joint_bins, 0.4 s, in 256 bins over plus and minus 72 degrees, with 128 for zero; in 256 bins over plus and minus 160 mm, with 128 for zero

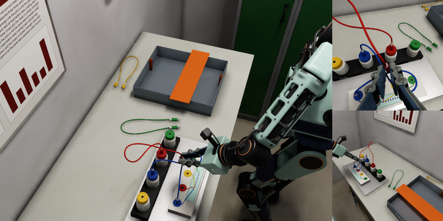R joints -90 41 -22 96 -40 52 100, 366 448 169, 67 -20 -71, -8 -98 20, 11. Torso joints 380. Base. Camera 218 1067 1105, 22 -63 -74, -94 -33 0

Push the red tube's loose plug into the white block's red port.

121 144 125 123 130 120 158 0 128 128 128 128
